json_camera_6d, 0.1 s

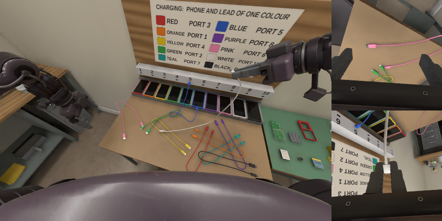R 230 -117 349, -51 -4 86, -71 58 -40, 11. L -362 27 542, 25 53 81, -13 -81 57, 110. Base. Head 0 55. Camera 638, -1 -57 -82
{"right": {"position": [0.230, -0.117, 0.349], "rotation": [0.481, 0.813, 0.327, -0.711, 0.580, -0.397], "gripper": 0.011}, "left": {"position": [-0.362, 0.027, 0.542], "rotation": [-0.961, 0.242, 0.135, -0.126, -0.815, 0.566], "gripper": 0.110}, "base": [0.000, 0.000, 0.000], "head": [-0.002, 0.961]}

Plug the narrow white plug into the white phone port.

{"right": {"position": [0.223, -0.118, 0.349], "rotation": [0.485, 0.812, 0.324, -0.712, 0.582, -0.394], "gripper": 0.000}, "left": {"position": [-0.367, 0.028, 0.544], "rotation": [-0.959, 0.246, 0.139, -0.127, -0.814, 0.566], "gripper": 0.110}, "base": [0.000, 0.002, 0.002], "head": [-0.002, 0.961]}
